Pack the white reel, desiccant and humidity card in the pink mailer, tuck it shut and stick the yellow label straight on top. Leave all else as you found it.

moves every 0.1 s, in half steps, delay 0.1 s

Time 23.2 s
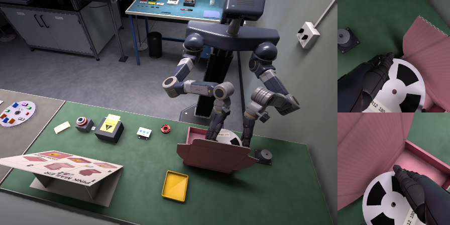C553 R566667337565563457426565484028t555604575i526641600m504653603r482646597l460623585e504653410 L570667336423563487439434544030t555396574i526357597m504346602r482354596l460377585e654656381

R439500511m501496504 L416500514
R465498507m501495505 L441498510m500504504
R493498506m501494506l500500499 L468496508r501510511
Rm501497503 L486496507m500505504r501511511
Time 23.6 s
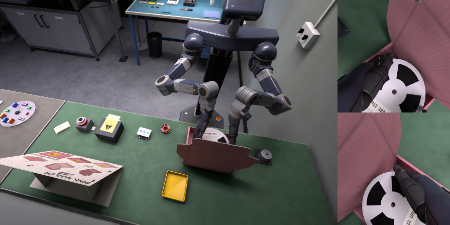C553 R555667338565563457426566484028t555604575i526641600m504652603r482645597l460623586e497655414 L559667337423563487439435545030t555396574i526357597m504346602r482354596l460377585e645655380

R514498502
Rr501490511
Lm500506506
R512510503m500497503l500500501 L489508506m500505506
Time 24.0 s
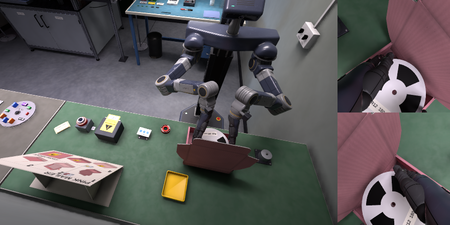C553 R555667338565563457426565484029t555604575i526641600m505653602r482646596l460623585e497655414 L559667337423562487439435545029t555396574i526357597m504348602r482355597l460377585e645655380

R513532501r500490510 L489530506
R513550499 L489550506m500505506
R513556499e497538512 L488556503m500504504e508534506
R513556501r501489511l500500499e497536512 L490556504502502505500m500503504
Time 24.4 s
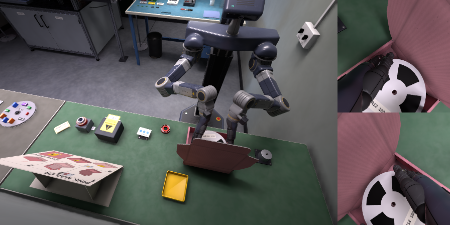C553 R555677338565563457426565484029t555604575i526641600m504653602r482646596l460623585e496661416 L559677337423562487439434545029t555396574i526357597m504348603r483355597l460377585e647660381

R512550503r501488512e500534511 L491550507
R514546504r501488512l500500499e500532511 L490544509m500503504r500511510
R512542503r501488512 L488540508m500503503
R514534502 L489534506m500504504
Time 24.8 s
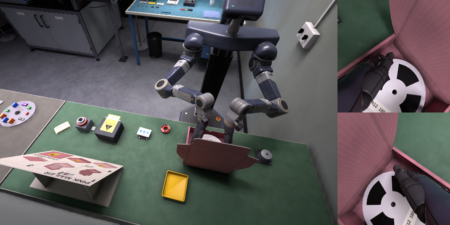C553 R555687338565563457426565484029t555604575i526641600m504653602r482646597l460623585e495667419 L559688337423563487439434545030t555396574i526357597m504347602r482355597l460377585e648666382

R514526502r501487512 L489524506r500511511
R514516502 L491514507m501503503
R514506504m500498503 L491504507
hold
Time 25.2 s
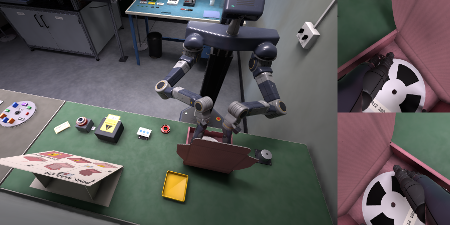C553 R555692338565563457426565484029t555604575i526641600m504653603r482645597l460623585e495670419 L559692337423563487439434545030t555396574i526357597m504347602r482355597l460377585e649668383

L489498506r501511512
Rm500499501
R510498502m500497503r501488512 L493498506
R501498503m500498502 L501498503r500511511
